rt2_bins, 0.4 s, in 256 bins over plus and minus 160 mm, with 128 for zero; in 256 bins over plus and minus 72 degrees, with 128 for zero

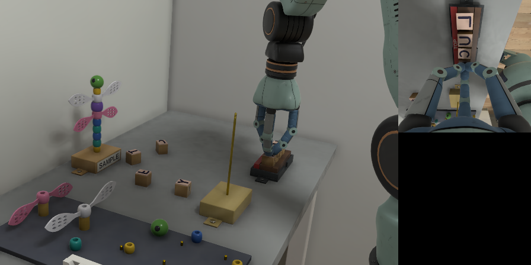R 253 -208 62, 1 0 -100, -91 41 -1, 0, tips 0 -6 147, 6 4 147, -7 4 147. Base. Camera -33 668 407, 43 -84 -34, -87 -48 7

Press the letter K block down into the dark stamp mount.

0 128 128 113 128 128 128 255 128 133 125 122 125 124 134 125 124 128 128 128
